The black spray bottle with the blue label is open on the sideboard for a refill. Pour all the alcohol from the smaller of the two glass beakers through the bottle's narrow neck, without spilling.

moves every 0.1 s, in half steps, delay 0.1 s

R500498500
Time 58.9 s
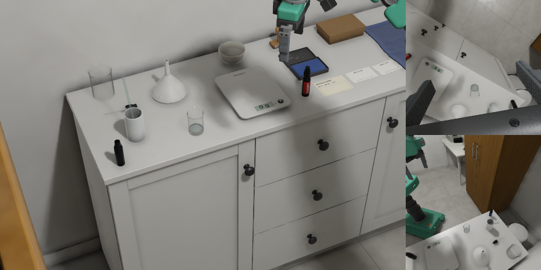C542 R541732578500600500463500407110e588673541

R498506506503492499500
R493522515509482497500
R488534523514474496500
R485538527516468497500
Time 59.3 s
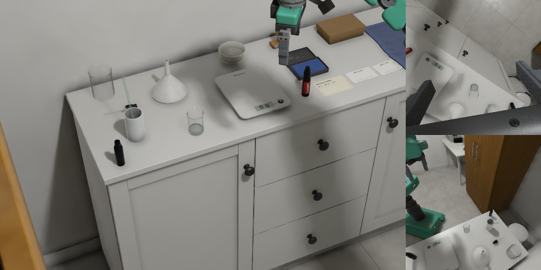C542 R540735580502600504472504404110e586674541

R484540530516468497500
R482540528518466497500
R482540528518466497500
R483536526518466497500
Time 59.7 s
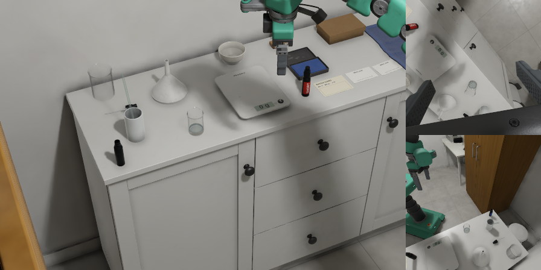C542 R536745586503599516497516401110e583677539

R480538527516466497500
R480536527518468497500
R483536526518468497500
R482536523516466497500
